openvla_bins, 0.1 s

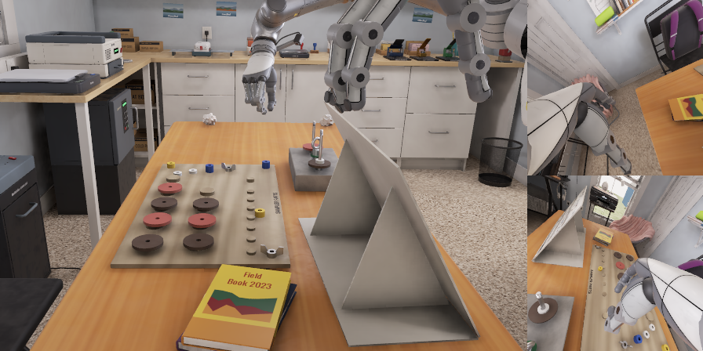R 9 -161 1219, 14 95 28, -40 31 -87, 16, tips 16 28 122, 18 74 124, 7 47 80, -11 43 71. L 119 -71 392, -2 94 34, 96 -8 27, 104, tips 9 10 133, 25 -112 135, 6 -113 135, -11 -113 131. Base. Camera 453, 2 -94 -34

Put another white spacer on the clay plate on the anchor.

113 132 131 128 150 137 40 128 128 128 128 128 128 128 128 128 128 128 128 128 128 128 128 128 128 255 128 128 128 128 128 128 128 128 128 128 128 128 128 128 128
